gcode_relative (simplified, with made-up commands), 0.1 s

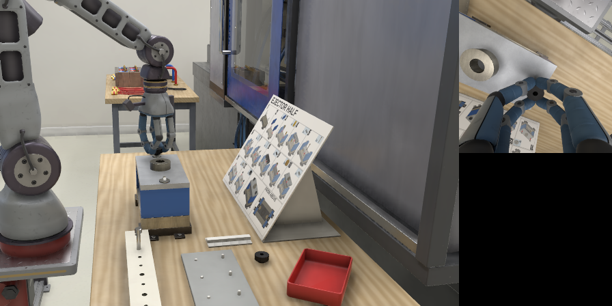R 610 90 1001, 0 1 -100, -48 88 1, 0, tips 19 -7 145, 18 7 145, -18 8 145, -18 -8 145. Base. Camera 504 -1166 1353, 23 93 -28, 97 -23 2

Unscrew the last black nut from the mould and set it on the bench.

G91 G1 X-0.1 Y-0.2 Z0.9 A-0.2 B0.0 C12.9 S0.5
